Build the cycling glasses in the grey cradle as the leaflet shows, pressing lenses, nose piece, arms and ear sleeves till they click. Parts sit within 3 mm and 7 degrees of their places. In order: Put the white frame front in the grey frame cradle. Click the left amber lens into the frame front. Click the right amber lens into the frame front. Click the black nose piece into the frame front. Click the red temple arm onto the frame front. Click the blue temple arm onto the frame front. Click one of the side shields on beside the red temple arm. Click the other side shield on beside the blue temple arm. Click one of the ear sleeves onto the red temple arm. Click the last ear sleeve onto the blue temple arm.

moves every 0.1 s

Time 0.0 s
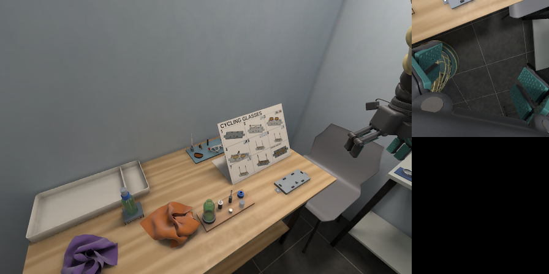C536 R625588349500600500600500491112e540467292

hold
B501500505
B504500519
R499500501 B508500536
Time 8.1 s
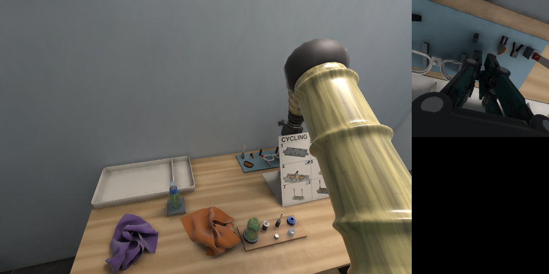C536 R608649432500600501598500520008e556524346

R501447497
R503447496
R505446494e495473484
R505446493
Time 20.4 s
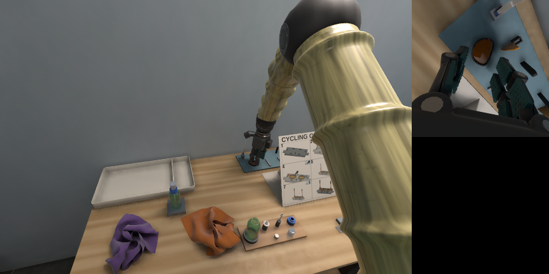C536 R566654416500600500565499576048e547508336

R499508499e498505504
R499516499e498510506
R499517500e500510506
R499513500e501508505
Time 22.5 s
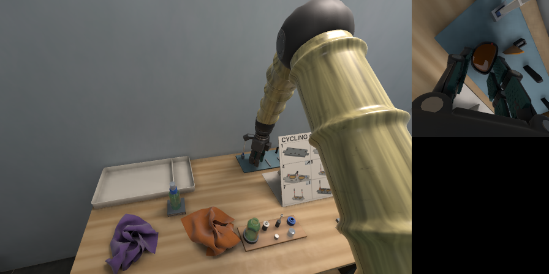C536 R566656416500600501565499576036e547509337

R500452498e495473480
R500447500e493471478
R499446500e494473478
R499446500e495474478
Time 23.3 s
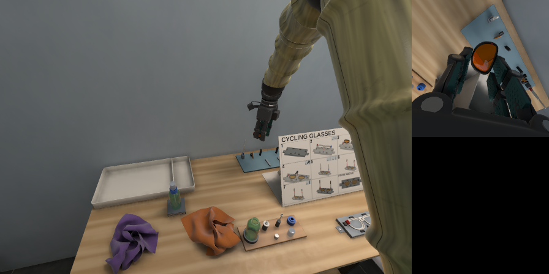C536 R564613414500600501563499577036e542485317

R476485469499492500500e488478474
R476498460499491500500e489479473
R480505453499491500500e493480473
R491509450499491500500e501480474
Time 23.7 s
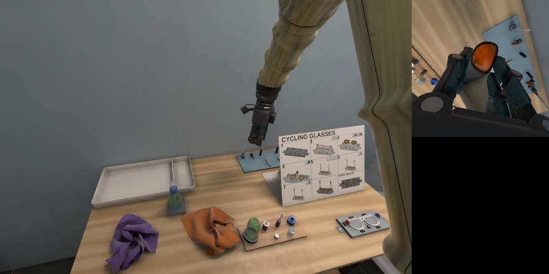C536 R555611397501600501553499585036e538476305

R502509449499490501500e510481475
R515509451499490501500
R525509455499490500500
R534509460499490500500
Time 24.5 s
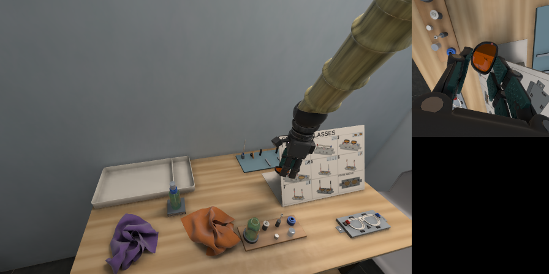C536 R578619361500600500525500597036e562465290

R547509477499490499500
R549509478499490499500
R551509480500490499500
R551508481500491499500e535504493
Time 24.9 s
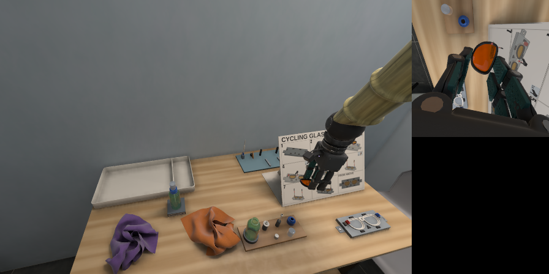C536 R599623352500600500510500600036e581466286

R550508482500491499500e534505493
R550508484500490498500
R552509485500490498500
R552509485499490499500
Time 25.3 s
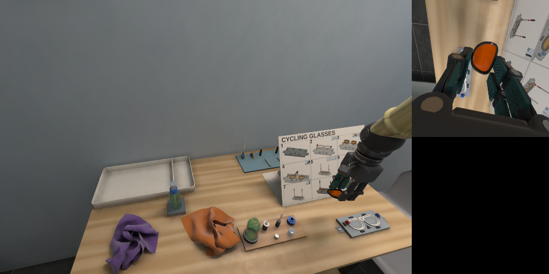C536 R622627344500600500495500600036e599469282

R552509485499491499500
R550510486500491499500
R544513488500492499500
R531521492500495499500e522515505
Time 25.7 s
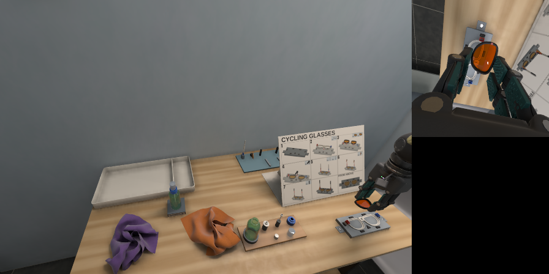C536 R642632338500600500481500598036e616474277

R518530496500497499500
R508540499
R502546500
R500541500500500499500
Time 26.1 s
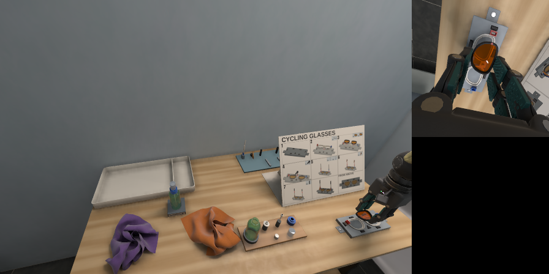C536 R647649337501600499478501598036e624484287

R499528500
R499513500
hold
hold
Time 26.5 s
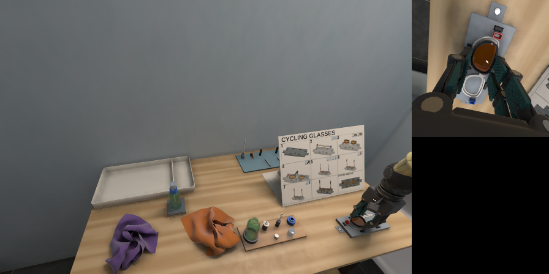C536 R647657337501600499478501598036e625489292

hold
hold
hold
R498502500
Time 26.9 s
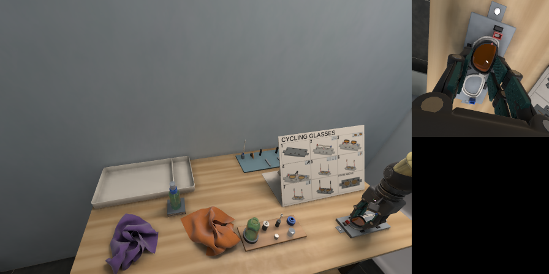C536 R647657337501600499478501598036e625489292

R498506500
R498507500
R499505500
R500506499
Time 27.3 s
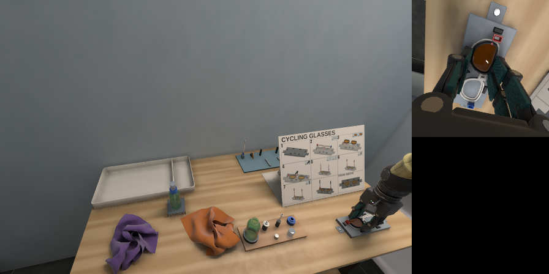C536 R647659337501600499478501598036e625491294

R500508499
R500510500
R500513500
R500514500500500499500
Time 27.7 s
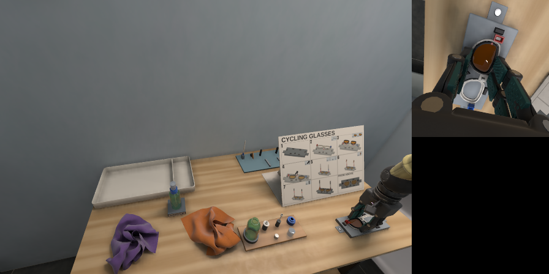C536 R647660337501600500478501598036e627492295

R500513500
R500508500
R500502500
R500499500
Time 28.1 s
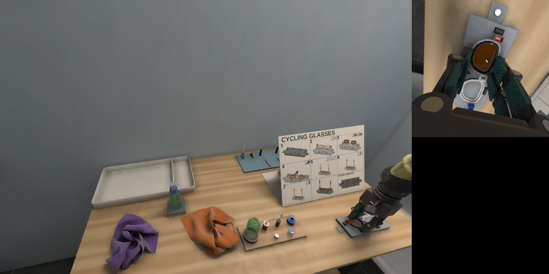C536 R647660337501600500478501598036e626491294

R500498500
R500498500
hold
R499499500
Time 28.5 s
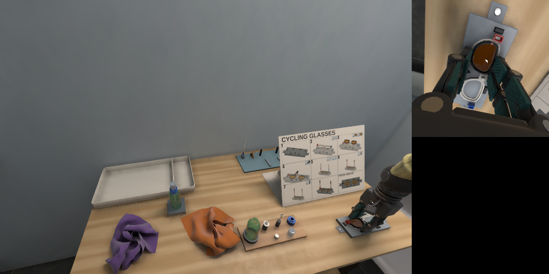C536 R647660337502600500478501598036e626491294

hold
hold
hold
R500499500
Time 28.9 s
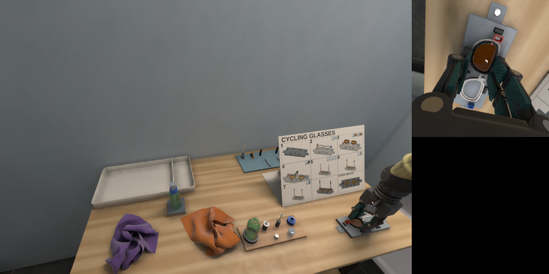C536 R647659337502600500478501598036e625491294

R500498500
hold
hold
hold
R499495499
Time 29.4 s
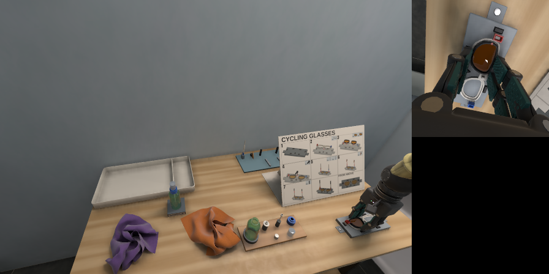C536 R647659337502600500478501598036e625491294

R499490499
hold
hold
R500500501
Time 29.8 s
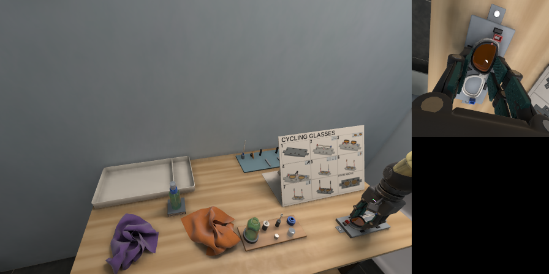C536 R647656337502600500478501598036e625489292

hold
hold
hold
R500503500500501501500
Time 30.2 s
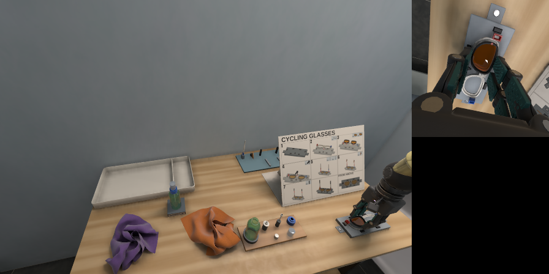C536 R647656337502600500478501598036e625489292

R500507500
R500508500
R500505500500501500500
R499502500
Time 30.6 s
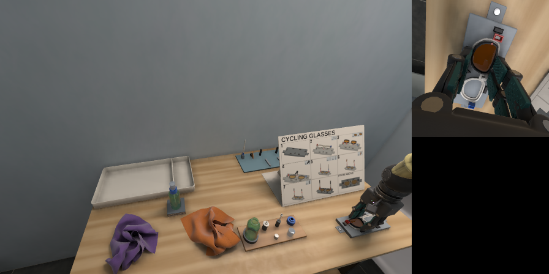C536 R647659337501600499480501598036e626491293

R499501499500500500500
hold
R500500500
hold
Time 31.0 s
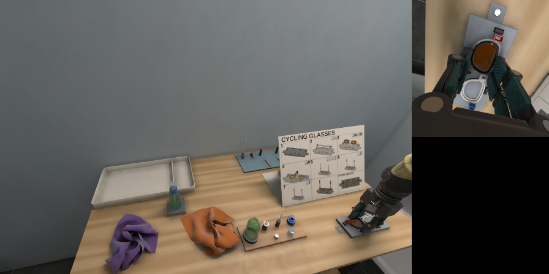C536 R647660337501600499480501598036e627491293

hold
R500500500500500500510
R500500500500500500508
hold
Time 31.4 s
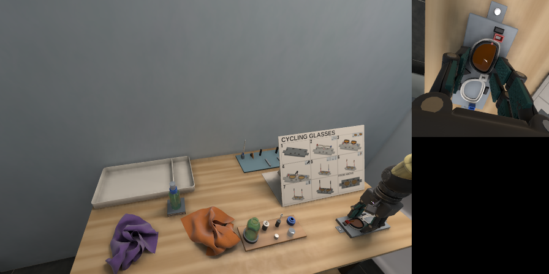C536 R647660337501600499480501598044e627492293

hold
hold
hold
R499498500
R499497500
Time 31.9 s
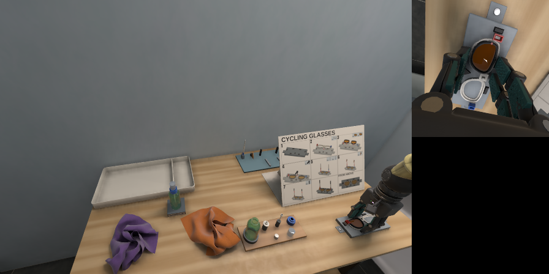C536 R647659337501600499480501598044e627491293

hold
hold
hold
R500500500500500500484
hold
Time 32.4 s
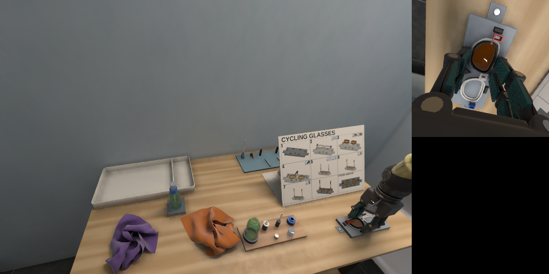C536 R647659337501600499480501598037e627491293

hold
hold
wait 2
R499504500500500500490
R499509499e497506511
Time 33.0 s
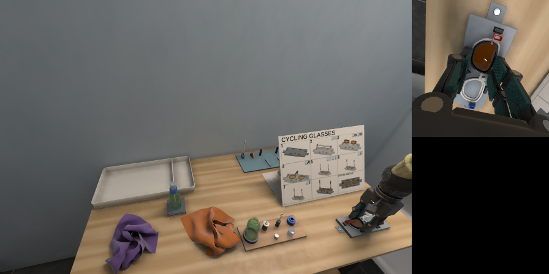C536 R647659337500600499480501598036e627491293

R499514499500500499500e497508514
R499516500e499510513
R499517499
R499516499
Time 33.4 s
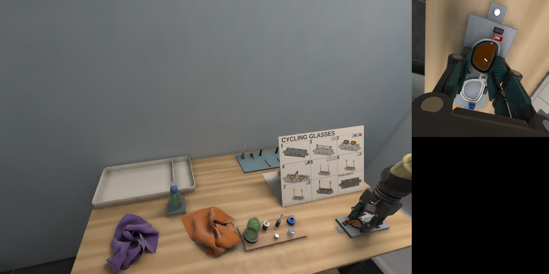C536 R647660338501600499479501598036e627492295

R499510499
R499503499
R499500499500500500500
R499498499
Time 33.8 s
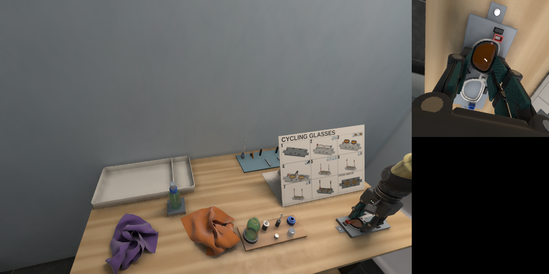C536 R647659337501600499479501598036e626491294

hold
hold
hold
R500500500
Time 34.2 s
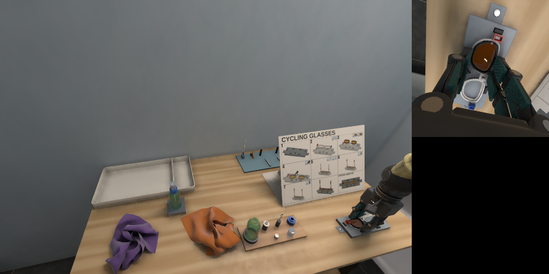C536 R647659337501600499479501598036e626491294

R500501500
hold
R500503497
hold
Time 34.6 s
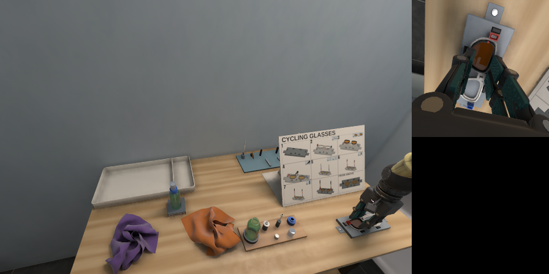C536 R647659337500600499480501598027e626491293

hold
hold
hold
R500502497499500500517
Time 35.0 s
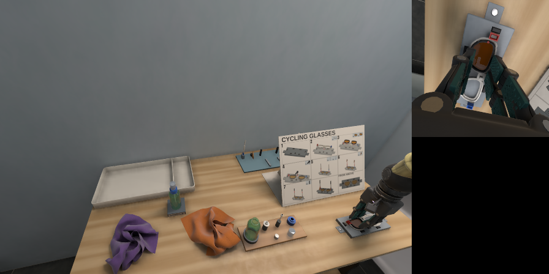C536 R647659337500600500480500598027e626491293

hold
hold
hold
hold
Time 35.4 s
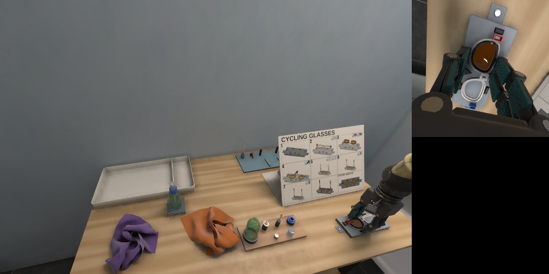C536 R647659336500600499480501598044e626491293

hold
hold
R500488500500500500504
R500474500
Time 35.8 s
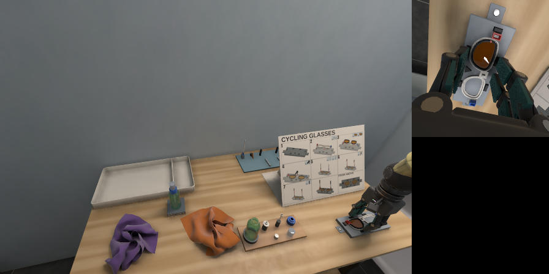C536 R647656336500600499480501598048e625490292

R499460499
R498451499
R499447500
R500446500e481472467
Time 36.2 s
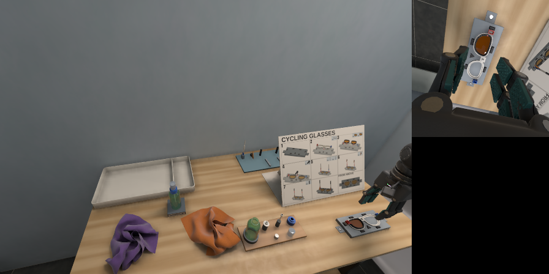C536 R647635337500600499480501598048e621478278

R500447500e480474468
R498447501
R497448505
R496452512
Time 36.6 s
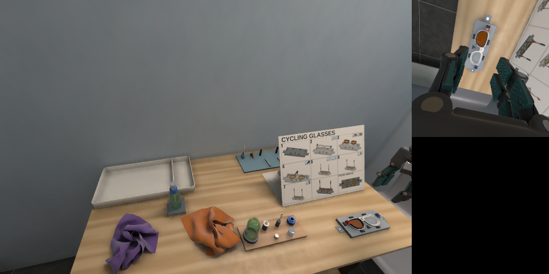C536 R646612338501600499479501598048e613467264

R493462525
R489472537
R486482546
R485488549500501500500e489506531
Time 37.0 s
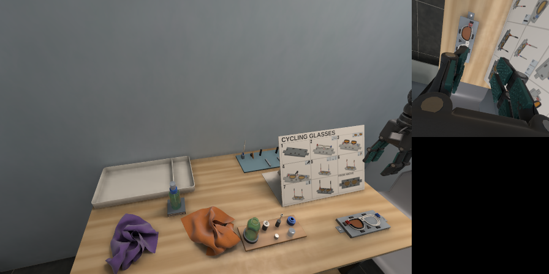C536 R641600354500600499480502598048e608466267

R485491550e488508533
R484491551e490509533
R484490551e492510532
R485490550501501500500e491511531
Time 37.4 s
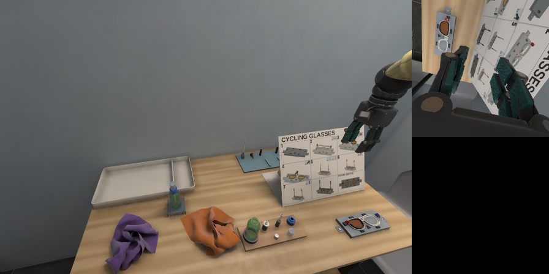C536 R635596377501600498481502598048e603470282

R485491550e491513531
R484491550e491514531
R485490550e490515531
R485490550502501500500e490517531
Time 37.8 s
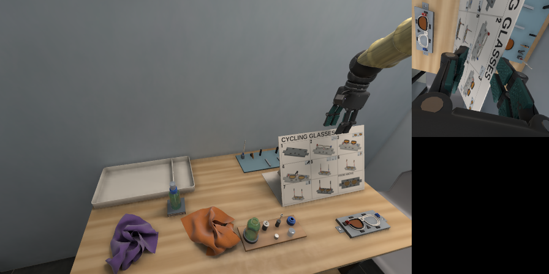C536 R628592399501600499481501598048e598476296

R485491550e490519532
R485493549e490521533
R486502546e492524533
R488513540e494525531
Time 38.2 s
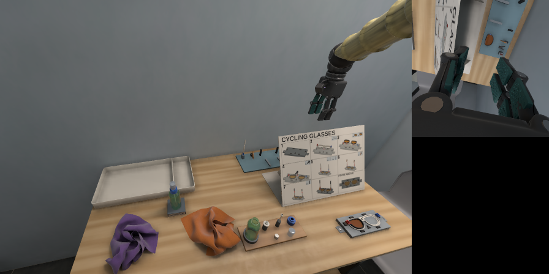C536 R622591420501600499482501598048e594486311

R492528528e497524527
R495540517501501500500e500523522
R497548508e503521518
R499552502e505519516
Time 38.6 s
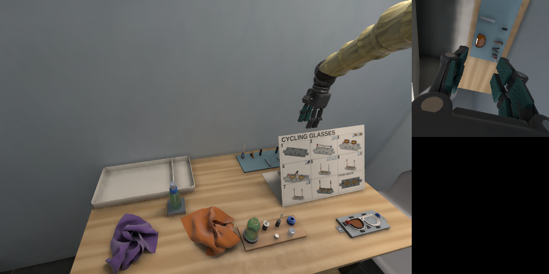C536 R620609427501600500483501599048e593496321

R501553499e505520515
R501553498e505522515
R500553499e505523516
R499553499e504524516
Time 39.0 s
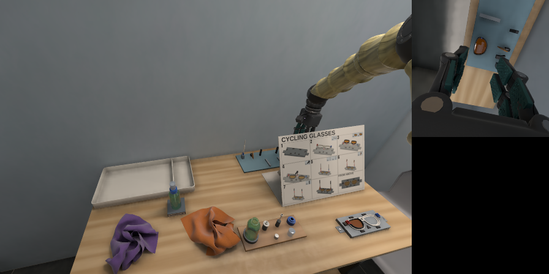C536 R620632427501600500483500599048e595506329

R499553499e504527516
R500550499e504527515
R500539499e503521512
R500526500e502515508
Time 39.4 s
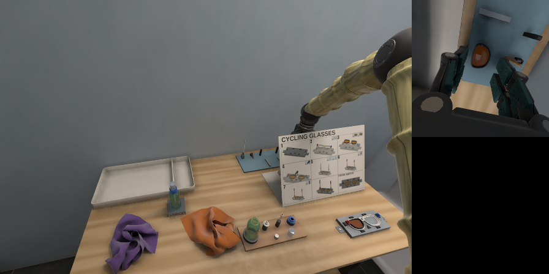C536 R620652426501600500483500599048e596518335

R499512500e502508504
R499503499e501502501
Re500499500
hold
hold
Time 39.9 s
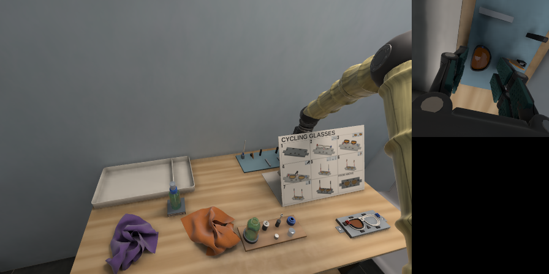C536 R620654426501600500483500599048e597519336

hold
R499508501
R499517501
R499518501
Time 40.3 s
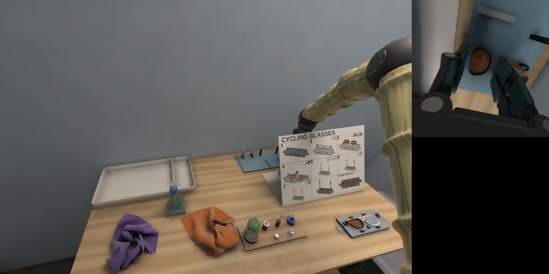C536 R620659427501600500483500599048e597522338

R500512500
R500505499
hold
R499500500
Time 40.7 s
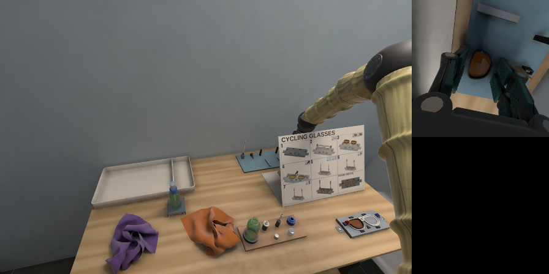C536 R620661427501600500483500599048e597524339

hold
hold
hold
R500499500500500501480
hold
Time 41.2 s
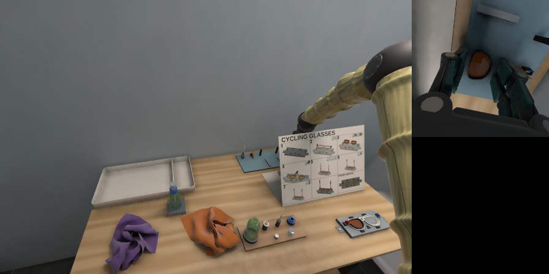C536 R620661427500600500483500599046e598524339

hold
hold
hold
hold
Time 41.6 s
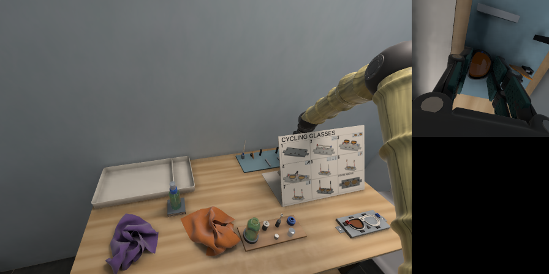C536 R620661427500600500483500599035e598525338

R499499500500500499490
hold
hold
R500500499
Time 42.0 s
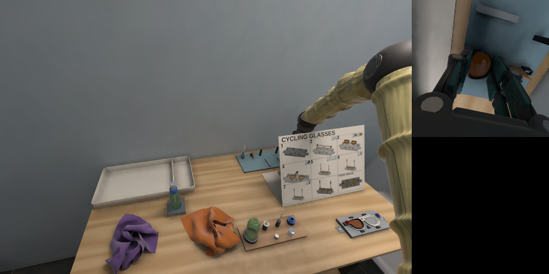C536 R620661427501600500483500599035e597524339

hold
hold
hold
R500489500
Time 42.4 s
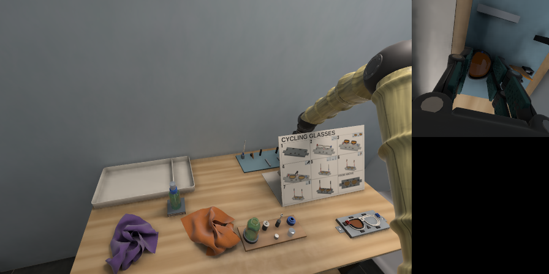C536 R620661427501600500483500599035e597524339

R500476500
R499461500e496477489
R499452499e495473486
R499447500e495471484
